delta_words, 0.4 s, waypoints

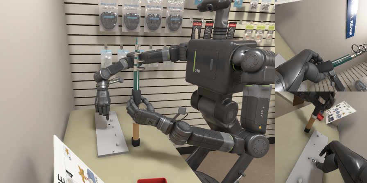R -151 407 818, 5 100 0, 15 0 -99, 11, tips 15 28 124, 16 65 125, 6 43 74, -10 40 66, -22 39 60. L -2 255 678, -41 -40 82, 89 1 45, 28, tips 15 -22 125, 22 -65 126, 4 -65 126, -12 -64 122, -28 -60 109. Base. Camera 1285, 1 31 95, 100 -2 0

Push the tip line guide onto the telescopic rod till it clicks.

R left 3 down 20 away 1 ccw 1 close 1t500500500i500501500m500500500r500500500l500500500 L right 1 down 1 tipaway 0 close 14t498478494i499513496m499505499r500503499l500502500 B500500500
